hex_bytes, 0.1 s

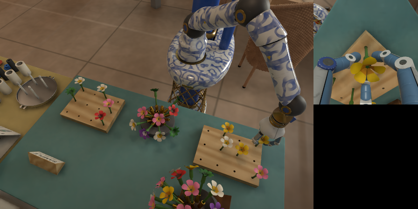R 432 775 377, 1 100 0, -15 0 -99, 24, tips 0 -18 147, 18 10 147, -18 10 147. Base. Camera 867, -1 81 59, 100 1 0

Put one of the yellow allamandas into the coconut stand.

8007FF805800800800DDD8008047F47F17F67EF8107F67EE800800800
